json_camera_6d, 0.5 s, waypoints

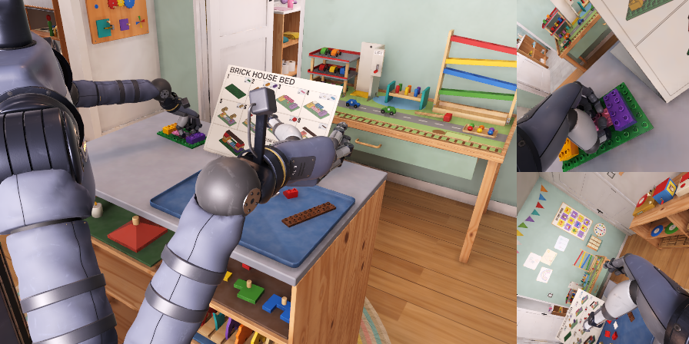R 71 -73 661, 0 -50 87, 98 18 10, 96, tips 15 -12 123, 21 106 124, 4 106 125, -13 107 122, -28 104 102. L -246 -125 1565, -3 89 46, -64 33 -69, 1, tips 17 -35 103, 19 -58 104, 6 -43 74, -10 -40 66, -21 -39 60. Base. Camera 1421, 2 -88 -47
{"right": {"position": [0.071, -0.073, 0.661], "rotation": [0.204, -0.847, -0.490, 0.979, 0.176, 0.104], "gripper": 0.096, "thumb": [0.015, -0.012, 0.123], "index": [0.021, 0.106, 0.124], "middle": [0.004, 0.106, 0.125], "ring": [-0.013, 0.107, 0.122], "little": [-0.028, 0.104, 0.102]}, "left": {"position": [-0.246, -0.125, 1.565], "rotation": [0.765, 0.315, -0.562, -0.643, 0.335, -0.688], "gripper": 0.001, "thumb": [0.017, -0.035, 0.103], "index": [0.019, -0.058, 0.104], "middle": [0.006, -0.043, 0.074], "ring": [-0.010, -0.040, 0.066], "little": [-0.021, -0.039, 0.060]}, "base": [0.000, 0.000, 0.000]}

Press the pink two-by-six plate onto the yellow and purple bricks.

{"right": {"position": [0.073, -0.075, 0.666], "rotation": [0.206, -0.850, -0.486, 0.979, 0.178, 0.104], "gripper": 0.096, "thumb": [0.015, -0.012, 0.123], "index": [0.021, 0.106, 0.124], "middle": [0.004, 0.106, 0.125], "ring": [-0.013, 0.107, 0.122], "little": [-0.028, 0.104, 0.102]}, "left": {"position": [-0.248, -0.132, 1.559], "rotation": [0.763, 0.318, -0.563, -0.645, 0.312, -0.698], "gripper": 0.008, "thumb": [0.018, -0.032, 0.109], "index": [0.017, -0.065, 0.112], "middle": [0.006, -0.043, 0.074], "ring": [-0.010, -0.040, 0.066], "little": [-0.021, -0.039, 0.059]}, "base": [0.000, 0.000, -0.001]}
